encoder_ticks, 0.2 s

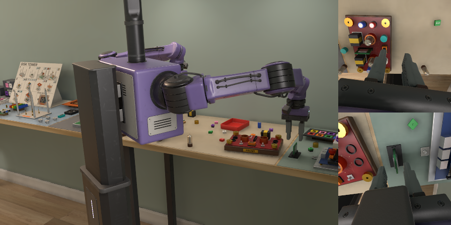R joints 102 38 64 78 -51 -88 32, 591 -236 79, 0 -1 -100, 50 -87 1, 35. L joints 100 80 89 130 -43 -118 -71, 385 289 182, 0 0 -100, 32 -95 0, 32. Torso joints 722. Base. Camera -509 -1185 600, 48 83 -28, 86 -51 -5
3203,2479,2778,2937,1464,1046,2414,35,3190,2954,3063,3522,1563,700,1243,32,722,0,0,2048

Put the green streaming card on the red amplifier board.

3175,2474,2770,2923,1441,1087,2404,28,3190,2953,3063,3521,1563,700,1244,32,722,0,0,2048
